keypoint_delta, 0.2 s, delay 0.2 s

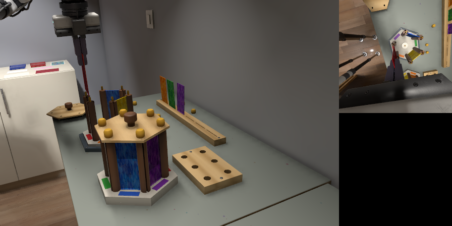R -248 134 795, -4 99 11, 91 -1 42, 1. Base. Camera 388, -2 35 93, 100 5 0

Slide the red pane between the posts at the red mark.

R500511499503499503495499499 B500500500
